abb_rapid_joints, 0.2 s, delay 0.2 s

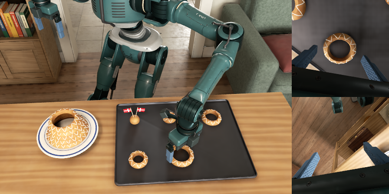R joints 98 46 -74 129 -72 103 -95, 318 -152 240, 0 0 -100, 0 100 0, 110. L joints 89 77 -104 81 -88 74 -106, 431 525 44, 1 0 -100, -94 34 -1, 109. Torso joints 363. Base. Camera 904 663 802, -59 -36 -72, -52 86 0
T_ROB_R: MoveAbsJ [97.8,46.5,-74.2,128.9,-72.0,103.0,-94.7], vmax, fine, tool0;
T_ROB_R: g_MoveTo 110.0;
T_ROB_L: MoveAbsJ [88.8,76.8,-104.3,81.2,-87.8,74.4,-105.6], vmax, fine, tool0;
T_ROB_L: g_MoveTo 109.5;
Set_torso [362.8];
Set_base [0.0,0.0,0.0];

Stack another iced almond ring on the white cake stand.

T_ROB_L: MoveAbsJ [88.1,76.5,-104.5,81.0,-87.9,73.4,-105.6], vmax, fine, tool0;
